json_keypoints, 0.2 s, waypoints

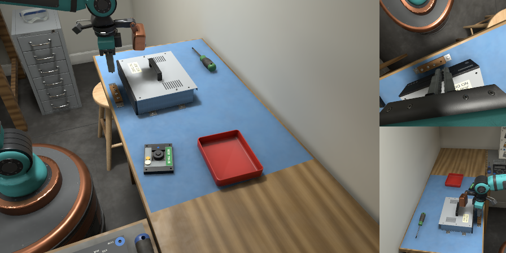R 453 -64 87, 0 0 -100, 35 94 0, 8. Camera 195 -957 633, 40 62 -67, 85 -52 3
{"arm": {"points": [452.8, -64.2, 207.0, 448.4, -76.9, 87.0, 458.0, -50.9, 87.1]}}

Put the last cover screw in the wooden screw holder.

{"arm": {"points": [450.0, -68.0, 188.1, 441.3, -74.0, 68.1, 457.5, -62.2, 68.0]}}
